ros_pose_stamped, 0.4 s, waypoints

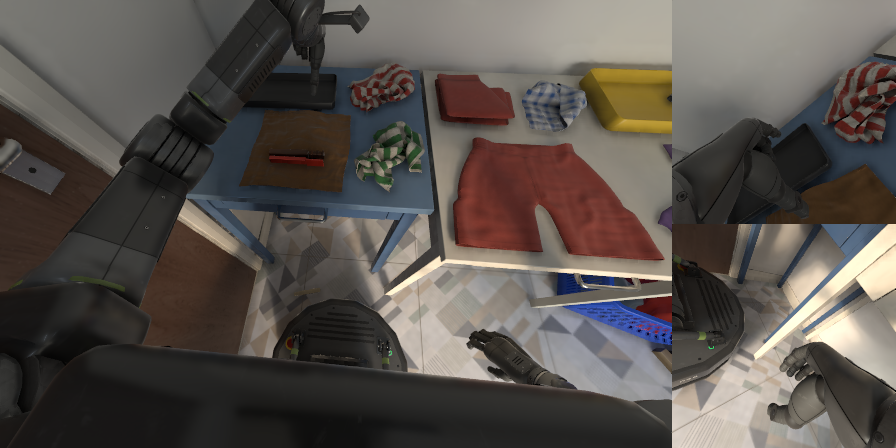R 112 -381 523, -7 -5 -100, 82 57 -9, 50, tips 15 14 124, 21 79 125, 4 79 125, -13 79 122, -27 82 110. L 720 108 882, 14 7 -99, -99 0 -14, 72, tips 15 12 123, 15 -106 124, 6 -43 74, -10 -40 66, -21 -39 60. Base. Head 5 55. Camera 156 6 1227, 41 5 -91, 9 -100 -2
right_pose: {position: {x: 0.1122, y: -0.3806, z: 0.5228}, orientation: {x: -0.461, y: -0.886, z: 0.039, w: 0.020}}
right_gripper: {position: 0.0501}
right_thumb: {thumb_x: 0.0147, thumb_y: 0.0141, thumb_z: 0.1243}
right_index: {index_x: 0.0211, index_y: 0.0790, index_z: 0.1252}
right_middle: {middle_x: 0.0041, middle_y: 0.0792, middle_z: 0.1254}
right_ring: {ring_x: -0.0125, ring_y: 0.0794, ring_z: 0.1218}
right_little: {little_x: -0.0274, little_y: 0.0816, little_z: 0.1097}
left_pose: {position: {x: 0.7200, y: 0.1084, z: 0.8816}, orientation: {x: -0.708, y: 0.702, z: -0.023, w: 0.073}}
left_gripper: {position: 0.0720}
left_thumb: {thumb_x: 0.0150, thumb_y: 0.0122, thumb_z: 0.1230}
left_index: {index_x: 0.0152, index_y: -0.1061, index_z: 0.1235}
left_middle: {middle_x: 0.0064, middle_y: -0.0433, middle_z: 0.0743}
left_ring: {ring_x: -0.0099, ring_y: -0.0399, ring_z: 0.0660}
left_little: {little_x: -0.0211, little_y: -0.0394, little_z: 0.0601}
base: {forward: 0.0000, left: 0.0000, turn_left: 0.000}
head: {pan: 0.087, tilt: 0.957}

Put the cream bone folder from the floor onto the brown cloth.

right_pose: {position: {x: 0.1111, y: -0.3811, z: 0.5225}, orientation: {x: -0.461, y: -0.886, z: 0.038, w: 0.019}}
right_thumb: {thumb_x: 0.0147, thumb_y: 0.0138, thumb_z: 0.1243}
right_index: {index_x: 0.0210, index_y: 0.0791, index_z: 0.1252}
right_middle: {middle_x: 0.0042, middle_y: 0.0789, middle_z: 0.1253}
right_ring: {ring_x: -0.0125, ring_y: 0.0796, ring_z: 0.1218}
right_little: {little_x: -0.0273, little_y: 0.0818, little_z: 0.1096}
left_pose: {position: {x: 0.7183, y: 0.1078, z: 0.8828}, orientation: {x: -0.709, y: 0.701, z: -0.023, w: 0.074}}
left_gripper: {position: 0.0724}
left_thumb: {thumb_x: 0.0148, thumb_y: 0.0123, thumb_z: 0.1230}
left_index: {index_x: 0.0152, index_y: -0.1061, index_z: 0.1236}
left_middle: {middle_x: 0.0064, middle_y: -0.0433, middle_z: 0.0742}
left_ring: {ring_x: -0.0101, ring_y: -0.0400, ring_z: 0.0663}
left_little: {little_x: -0.0215, little_y: -0.0394, little_z: 0.0606}
base: {forward: -0.1004, left: -0.0315, turn_left: 0.002}
